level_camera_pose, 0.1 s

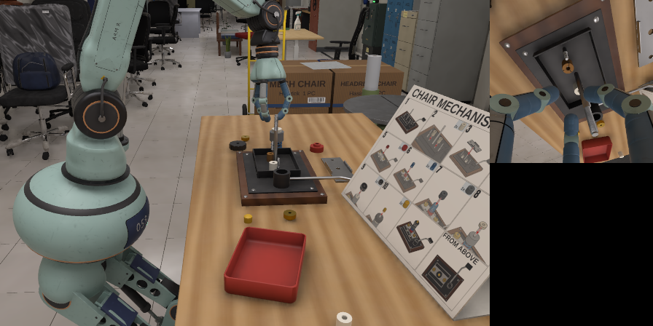R 67 313 1070, 6 98 -21, 64 -20 -74, 33, tips 0 -24 147, 21 12 146, -22 12 147. Base. Camera 1304, 0 39 92, 100 0 0
R517578517506598479564480426033t500500500i500500500m500500500 B500500500

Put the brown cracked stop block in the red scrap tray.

R517589516506598479563480425033t500499500
